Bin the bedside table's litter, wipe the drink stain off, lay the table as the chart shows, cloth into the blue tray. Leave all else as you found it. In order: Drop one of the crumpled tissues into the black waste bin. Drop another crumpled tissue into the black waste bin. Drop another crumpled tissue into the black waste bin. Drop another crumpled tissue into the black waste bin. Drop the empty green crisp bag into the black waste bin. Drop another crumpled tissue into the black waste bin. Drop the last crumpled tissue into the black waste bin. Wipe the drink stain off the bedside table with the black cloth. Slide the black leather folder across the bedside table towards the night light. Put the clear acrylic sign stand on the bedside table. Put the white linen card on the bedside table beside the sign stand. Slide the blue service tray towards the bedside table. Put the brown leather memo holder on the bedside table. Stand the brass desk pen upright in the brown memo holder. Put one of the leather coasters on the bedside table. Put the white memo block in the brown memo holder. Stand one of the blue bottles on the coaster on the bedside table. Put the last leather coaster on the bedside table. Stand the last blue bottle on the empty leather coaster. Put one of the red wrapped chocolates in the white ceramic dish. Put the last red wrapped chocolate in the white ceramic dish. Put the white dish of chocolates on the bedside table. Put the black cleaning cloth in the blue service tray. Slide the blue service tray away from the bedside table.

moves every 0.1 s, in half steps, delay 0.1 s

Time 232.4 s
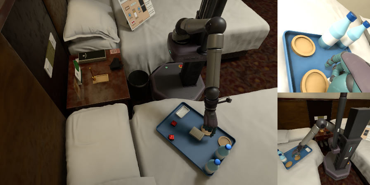C554 R605746363502600498502498400060t515496625i515598625m506543574r490541566l479539559e599631454

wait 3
Rt500499500i501501501m500500505
Rt500497500i504504500m499502521
Rt500494499i507506499m498522542
Rt500494499i507505499m500555544
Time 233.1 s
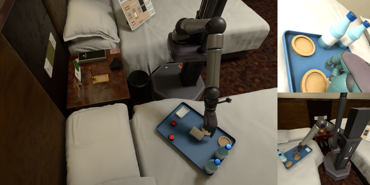C554 R605746363502600498502497400064t515493624i517601626m506543588r490541566l479539559e599631454

Rt500496499m501554528
Rm502540508
Rm501518500
hold
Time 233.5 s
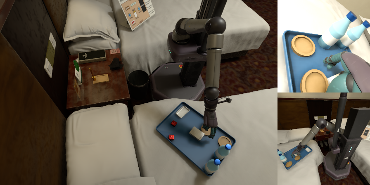C554 R605746363502600498502497400096t515488623i523605624m506601626r490541566l479539559e599631454

Rt500504501i501495501m500496500
R500500500502498500500m500496500
R500502500t500508501i500494501m500495500
R500506500i500495500m500495500
